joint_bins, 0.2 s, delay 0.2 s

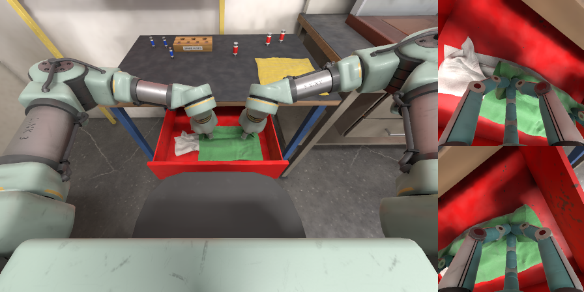R joints 103 29 -116 119 -136 82 43, 504 -121 713, 36 -1 -93, -81 -50 -31, 3, tips 0 -9 144, 7 5 143, -8 6 143. L joints 91 22 -101 115 -145 97 37, 503 45 712, 36 0 -93, 81 -50 31, 0, tips 0 7 144, 10 -6 144, -5 -3 143. Torso joints 160. Base. Head 0 55. Camera 106 -9 1185, 56 1 -83, 0 -100 -1

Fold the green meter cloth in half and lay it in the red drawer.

127 129 130 127 143 130 119 0 128 128 128 128 128 128 128 128 128 126 128 131 126 141 131 123 0 128 128 128 128 128 128 128 128 128 128 128 128 128 128 128
